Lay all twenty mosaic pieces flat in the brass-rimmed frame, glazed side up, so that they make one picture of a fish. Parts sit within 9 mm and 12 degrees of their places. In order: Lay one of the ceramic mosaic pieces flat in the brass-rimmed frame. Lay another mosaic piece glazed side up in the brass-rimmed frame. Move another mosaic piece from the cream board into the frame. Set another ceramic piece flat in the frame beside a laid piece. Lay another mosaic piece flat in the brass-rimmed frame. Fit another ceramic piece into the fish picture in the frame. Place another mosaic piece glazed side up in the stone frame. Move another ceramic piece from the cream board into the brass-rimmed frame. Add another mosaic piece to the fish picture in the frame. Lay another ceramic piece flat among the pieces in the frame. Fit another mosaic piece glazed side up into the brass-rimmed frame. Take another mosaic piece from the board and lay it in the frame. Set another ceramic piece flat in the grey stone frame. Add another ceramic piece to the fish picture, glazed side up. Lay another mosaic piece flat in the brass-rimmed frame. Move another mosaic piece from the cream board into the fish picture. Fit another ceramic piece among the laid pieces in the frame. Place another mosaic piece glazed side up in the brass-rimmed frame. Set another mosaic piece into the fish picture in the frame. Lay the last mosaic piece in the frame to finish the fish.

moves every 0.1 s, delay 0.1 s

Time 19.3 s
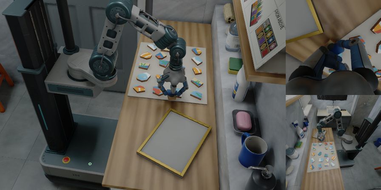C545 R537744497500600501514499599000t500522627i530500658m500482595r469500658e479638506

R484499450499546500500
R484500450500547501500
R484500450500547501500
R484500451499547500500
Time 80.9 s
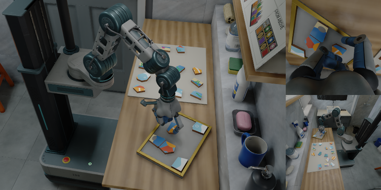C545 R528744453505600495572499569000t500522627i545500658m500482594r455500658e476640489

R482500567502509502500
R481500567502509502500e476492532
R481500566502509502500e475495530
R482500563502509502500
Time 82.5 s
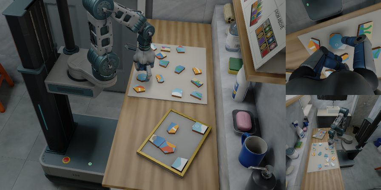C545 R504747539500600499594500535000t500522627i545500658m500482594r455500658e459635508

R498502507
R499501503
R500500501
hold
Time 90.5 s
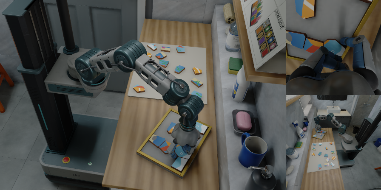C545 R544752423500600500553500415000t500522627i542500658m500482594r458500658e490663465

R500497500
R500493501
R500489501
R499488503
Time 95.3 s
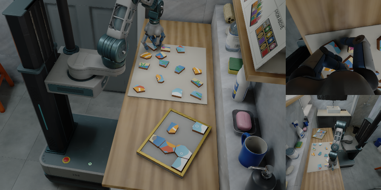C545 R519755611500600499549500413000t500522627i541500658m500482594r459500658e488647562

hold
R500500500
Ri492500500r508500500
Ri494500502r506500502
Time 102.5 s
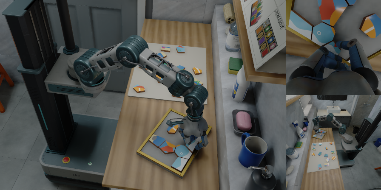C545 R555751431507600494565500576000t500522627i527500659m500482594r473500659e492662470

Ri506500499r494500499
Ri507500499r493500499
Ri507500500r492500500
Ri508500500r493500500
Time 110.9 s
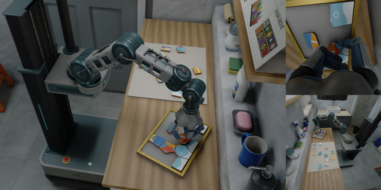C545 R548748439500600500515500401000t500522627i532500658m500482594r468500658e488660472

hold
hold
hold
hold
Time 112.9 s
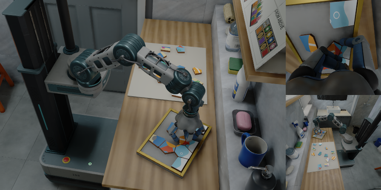C545 R549752439500600500515500401000t500522627i540500657m500482594r460500657e489661471

hold
hold
hold
R500497500
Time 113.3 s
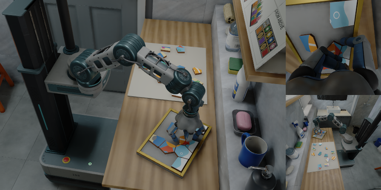C545 R549752439500600500515500401000t500522627i541500657m500482594r459500657e489661471

R500493500
R500489501
R499487503
R498487509
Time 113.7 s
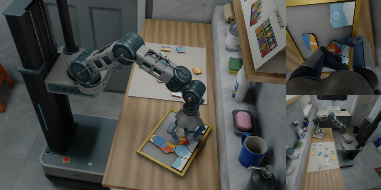C545 R549749440500600500515500401000t500522627i541500657m500482594r459500657e489660472

R498488518500501500500
R496491534500503500500e490488515
R494494548500504500500
R492497558500505500500
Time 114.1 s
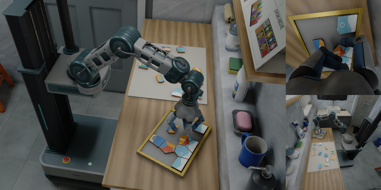C545 R547745450500600500512499401000t500522627i541500657m500482594r459500657e486656476

R492498563501506500500
R491500565501506501500
R491500566501505501500
R491500566500505500500
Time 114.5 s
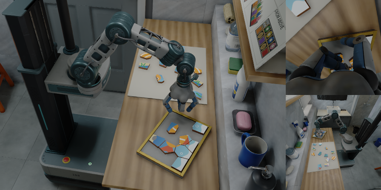C545 R544744476500600500504500400000t500522627i541500657m500482594r459500657e481648487

R491500566500506500500
R491500565501506500500
R492500565501505501500e498496523
R491500565501505501500e500498523
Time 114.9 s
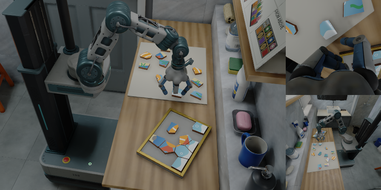C545 R541744504500600500496500400000t500522627i541500657m500482594r459500657e478643499

R491499566501506500500e501498524
R492500566500506500500e501499525
R491500565500506500500
R491501565501505500500
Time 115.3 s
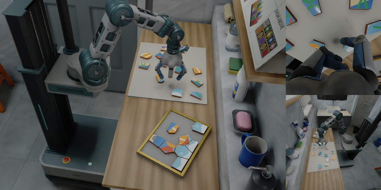C545 R537744532500600499487499401000t500522627i541500657m500482594r459500657e478643509

R491501565501505500500
R492504562500505500500
R493505556500505500500
R494506545501504500500
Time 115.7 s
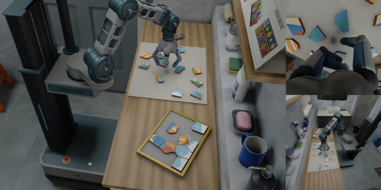C545 R534745559500600499480499402000t500522627i541500657m500482594r459500657e482643522

R495506533501503500500
R497504521
R499502512
R500501505
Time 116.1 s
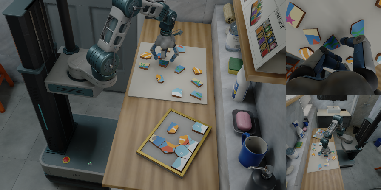C545 R532747571500600500476500403000t500522627i541500657m500482594r459500657e485645531

hold
hold
hold
hold
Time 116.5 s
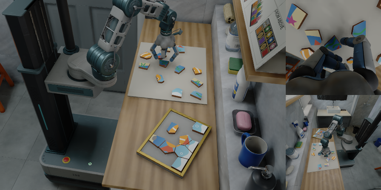C545 R532748572500600500476500403000t500522627i541500657m500482594r459500657e485645531

hold
hold
R500507500
R500514500
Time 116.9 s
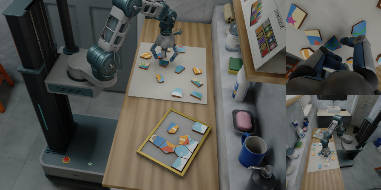C545 R532748572500600500476500403000t500522627i541500657m500482594r459500657e485645531

R500517500
R500515500
R500509500
hold
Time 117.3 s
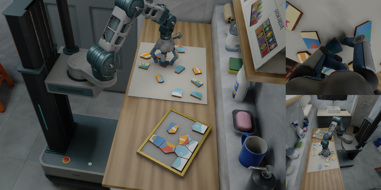C545 R532754572500600500476500403000t500522627i541500657m500482594r459500657e488647533

hold
hold
Ri493500501r507500501
hold
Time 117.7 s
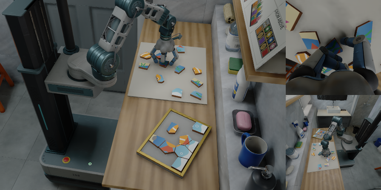C545 R532754572500600500476500403000t500522627i541500657m500482594r459500657e488648533

Ri493500500r507500500
Ri492500499r508500499
hold
Ri494500500r506500500
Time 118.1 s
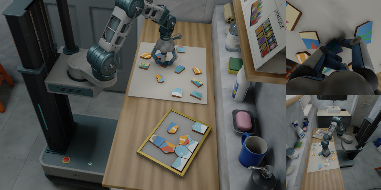C545 R532754572500600500476500403000t500522627i533500658m500482594r467500658e488648533

Ri491500499r509500499
Rr510500498
Ri489500497r512500497
Ri487500495r514500495
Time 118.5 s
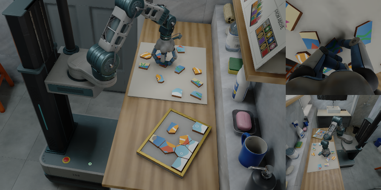C545 R532754572500600500476500403000t500522627i532500659m500482594r468500659e488647533

Ri486500495
hold
R500500500
R500496500
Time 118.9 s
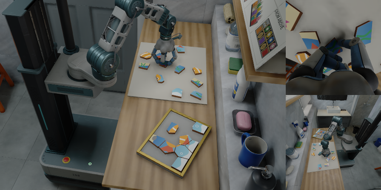C545 R532754572500600500476500403000t500522627i531500659m500482594r469500659e488647533

R500492500
R500487500
R500484498500499500500
R500483491500495500500
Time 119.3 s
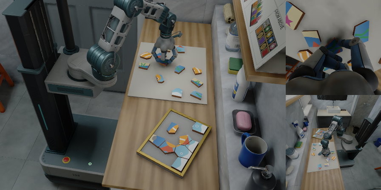C545 R532750572500600500477500403000t500522627i531500659m500482594r469500659e487646532

R499484480500490500500
R497488465500482500500
R495492451500474501500
R495496440500468501500
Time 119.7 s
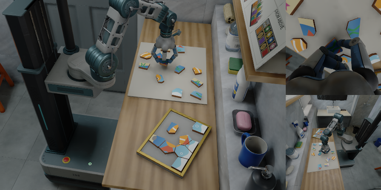C545 R531745561500600500496500400000t500522627i531500659m500482594r469500659e482643526

R495499434499465500500
R495500432499464500500
R495500431500463500500
R495500431500463500500
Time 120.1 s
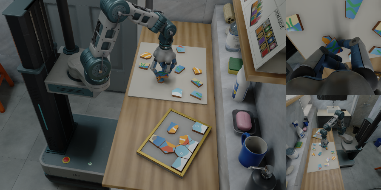C545 R529744534500600500545500411000t500522627i531500659m500482594r469500659e474640512

R494500432499463500500e482500472
R494500433499463500500e485502474
R494500432499463500500e488504475
R495500432500463500500
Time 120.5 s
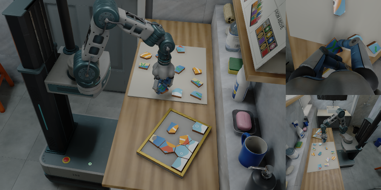C545 R526744505500600500584500446000t500522627i531500659m500482594r469500659e467640500

R495499432500463500500
R495500432499463500500
R495500432499463500500
R495500432499463500500
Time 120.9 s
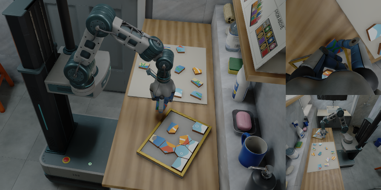C545 R524744476500600501600500496000t500522627i531500659m500482594r469500659e463641489

R495500432499463500500
R495501433499463500500
R495501434499463500500
R495503437499465500500
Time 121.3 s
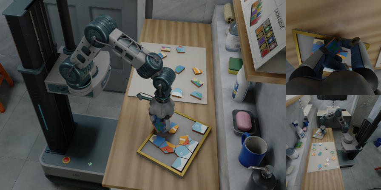C545 R521744448500600501588500548000t500522627i531500659m500482594r469500659e464645478

R496505442499469499500e503519472
R496506454499475499500e503518476
R497505466499481500500e503515483
R500503479499487500500
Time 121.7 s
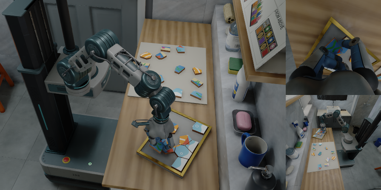C545 R519746425500600501561499579000t500522627i531500659m500482594r469500659e465653466

R500502488499493500500
R500501494499497500500
hold
hold
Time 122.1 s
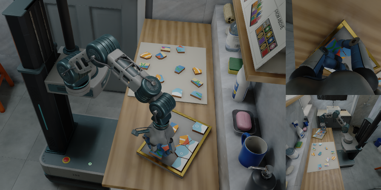C545 R519747420500600500553500585000t500522627i531500659m500482594r469500659e466656463

R500500500500500499500
hold
hold
hold
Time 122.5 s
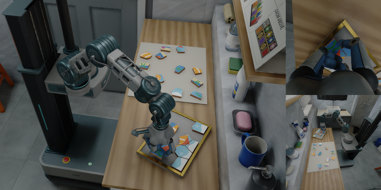C545 R519747420500600500553500585000t500522627i531500659m500482594r469500659e466656463

hold
hold
R500502501
R500504501
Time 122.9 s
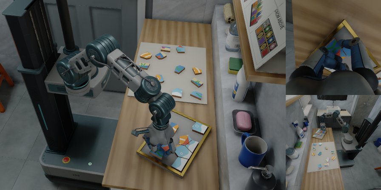C545 R519747420500600500553500585000t500522627i531500659m500482594r469500659e466656463

R500507501
R500508500
R500509500
R500508500
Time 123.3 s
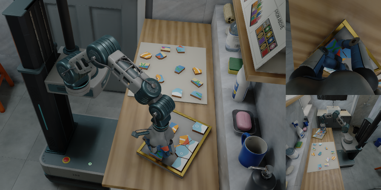C545 R519750421500600500553500585000t500522627i531500659m500482594r469500659e467657462

hold
hold
hold
Ri508500500r492500500
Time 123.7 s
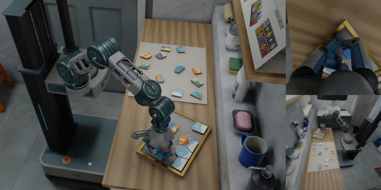C545 R519752421500600500553500585000t500522627i531500659m500482594r469500659e467657462

Ri507500500r493500500
Ri507500499r493500499
Ri503500499r497500499
Ri500500499r500500499
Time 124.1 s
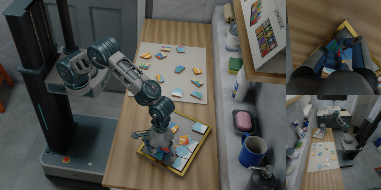C545 R519752421500600500553500585000t500522627i538500658m500482594r462500658e467657462

Ri498500500
Rr501500500
Ri499500500
hold
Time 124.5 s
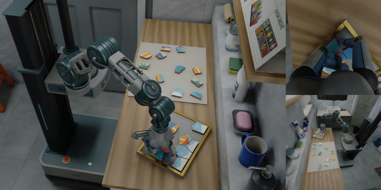C545 R519752421500600500553500585000t500522627i537500658m500482594r462500658e467657462

hold
R500497500
R500493500
R500489501
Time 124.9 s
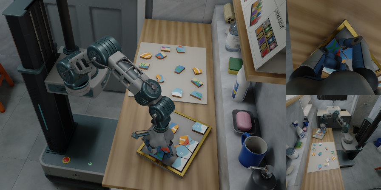C545 R519751421500600500553500585000t500522627i537500658m500482594r463500658e467657462

R501488503
R504488509500498501500
R508488518500497501500
R515491535500495500500
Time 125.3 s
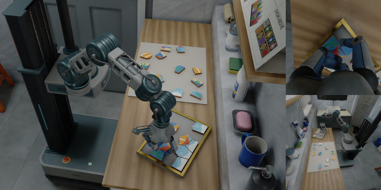C545 R520746423500600500552500585000t500522627i537500658m500482594r463500658e467655464

R521494549500494500500
R526497560500492500500
R528499565500492500500
R529500567501491500500
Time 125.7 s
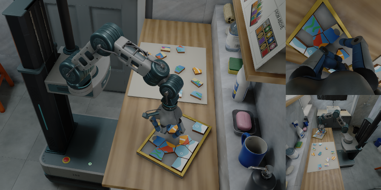C545 R529744444500600500544500590000t500522627i537500658m500482594r463500658e469651473

R529500567501491500500e516498526
R529500567500491500500e517502526
R528500567500491500500
R529500567501491500500
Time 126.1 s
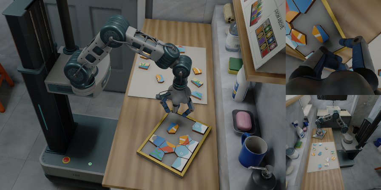C545 R542744472500600499532501595000t500522627i537500658m500482594r463500658e476650484

R529500567501491500500
R529500567500491500500
R529500567500491500500
R529500567500491500500
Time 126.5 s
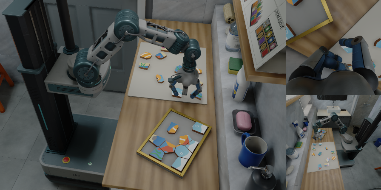C545 R554744501500600500519500598000t500522627i537500658m500482594r463500658e486651497

R528500566500491500500
R529501567501491500500e528516534
R529502566501491500500e528519535
R527504562500492499500
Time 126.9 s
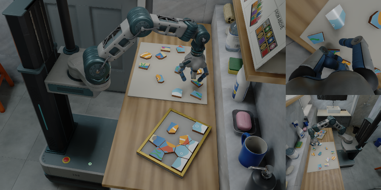C545 R567744529499600500506500600000t500522627i537500658m500482594r463500658e499656511

R524505557500493499500
R519506546500494499500
R515506533500496499500
R510504521500497499500
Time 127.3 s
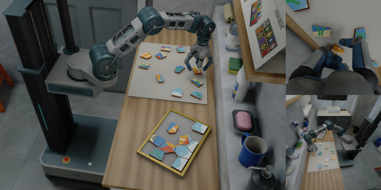C545 R576746551500600500496500600000t500522627i537500658m500482594r463500658e510663526

R505503513
R502501505501499500500
R501500502
hold
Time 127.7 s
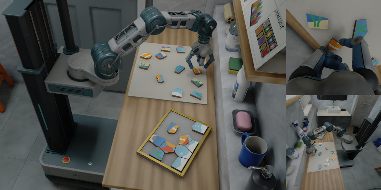C545 R578747555500600500494500600000t500522627i537500658m500482594r463500658e513666530

hold
hold
hold
hold
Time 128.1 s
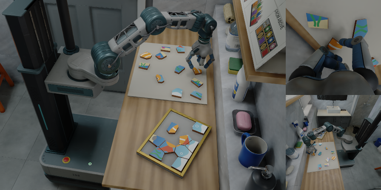C545 R578747555500600500494500600000t500522627i537500658m500482594r463500658e513666530

R500507500
R500515499500499500500
R500518499
R499515500
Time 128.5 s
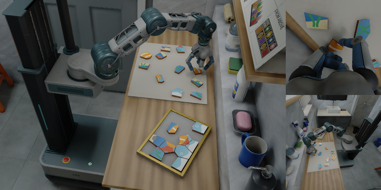C545 R579751555500600500493500600000t500522627i537500658m500482594r463500658e513667530

R499509500
hold
hold
hold
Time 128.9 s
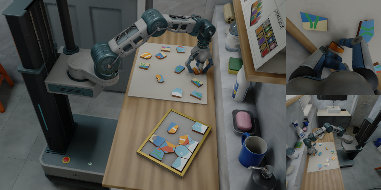C545 R578755555500600500493500600000t500522627i537500658m500482594r463500658e514668531

Ri492500500r508500500
hold
Ri492500500r508500500
Ri495500499r506500499
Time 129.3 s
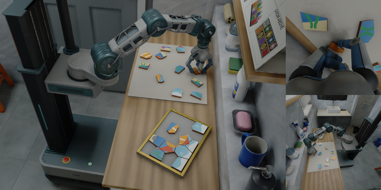C545 R578755555500600500493500600000t500522627i530500658m500482594r469500658e514668531

hold
Ri495500499r507500499
Ri493500498r509500498
Ri490500498r511500497
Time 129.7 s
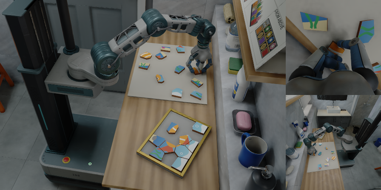C545 R578755555500600500493500600000t500522627i529500658m500482594r472500658e514668531

Ri489500497r512500496
Ri488500496r512500495
Ri487500495
hold
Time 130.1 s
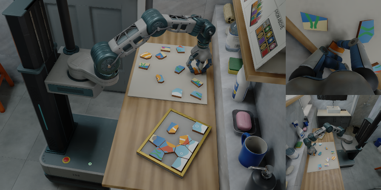C545 R578755555500600500493500600000t500522627i528500659m500482594r472500658e514668531

R500499500
R500496500
R500491500
R500486500
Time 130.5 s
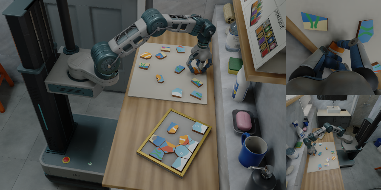C545 R578754555500600500493500600000t500522627i528500659m500482594r472500658e514668531

R500483498500502500500
R497483491500506500500
R494484481500512500500e490493485
R489488465500521500500e486490476
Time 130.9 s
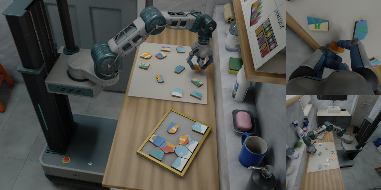C545 R578747553500600500499500600000t500522627i528500659m500482594r472500658e512665529

R485492451500530500500
R482497441500537501500
R480499435500541501500
R479500433500542500500
